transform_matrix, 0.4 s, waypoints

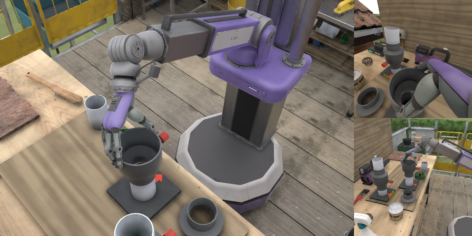R 760 105 1125, -1 52 -85, 100 1 0, 93, tips 16 -14 121, 22 109 117, 4 106 122, -13 103 120, -28 97 100. Base. Camera 1076 483 1779, -51 -42 -75, -63 77 0
matrix: -0.011 1.000 -0.009 0.760 0.854 0.015 0.520 0.105 0.520 -0.002 -0.854 1.125; gripper: 0.093; thumb: 0.016 -0.014 0.121; index: 0.022 0.109 0.117; middle: 0.004 0.106 0.122; ring: -0.013 0.103 0.120; little: -0.028 0.097 0.100
base: 0.000 0.000 0.000

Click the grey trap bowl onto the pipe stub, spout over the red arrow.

matrix: -0.011 1.000 -0.010 0.759 0.854 0.014 0.521 0.105 0.521 -0.003 -0.854 1.096; gripper: 0.091; thumb: 0.012 0.030 0.120; index: 0.019 0.071 0.123; middle: 0.007 0.077 0.123; ring: -0.011 0.092 0.123
